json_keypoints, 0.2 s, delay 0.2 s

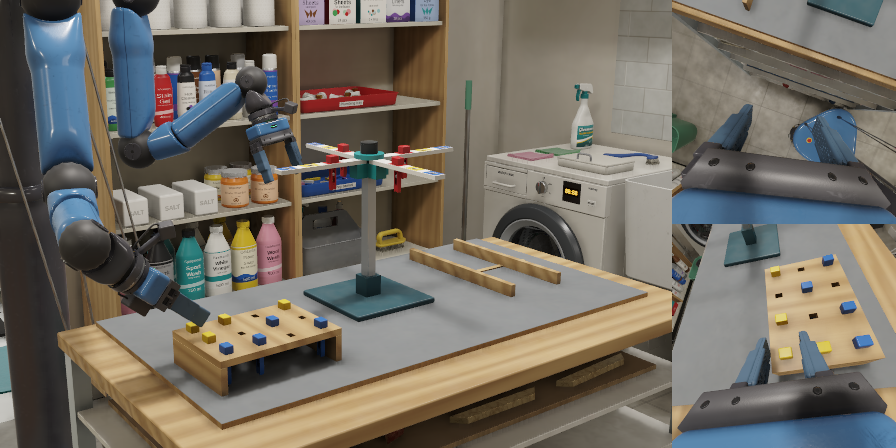R 409 -483 103, 54 54 -65, 71 -70 0, 42. L 422 196 197, 36 -16 -92, -60 -80 -9, 84. Base. Camera 843 -1802 612, -14 96 -26, 99 15 0
{"right": {"points": [344.1, -548.0, 180.0, 386.8, -461.2, 102.5, 430.8, -504.7, 102.7]}, "left": {"points": [378.8, 215.8, 307.3, 390.5, 154.8, 192.1, 452.8, 238.0, 201.7]}, "base": [0.0, 0.0, 0.000]}

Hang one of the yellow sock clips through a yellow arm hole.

{"right": {"points": [344.4, -548.1, 166.6, 398.8, -473.0, 89.1, 419.3, -493.4, 89.2]}, "left": {"points": [379.0, 215.7, 307.2, 390.7, 154.7, 192.0, 453.0, 237.9, 201.6]}, "base": [0.0, 0.3, 0.000]}
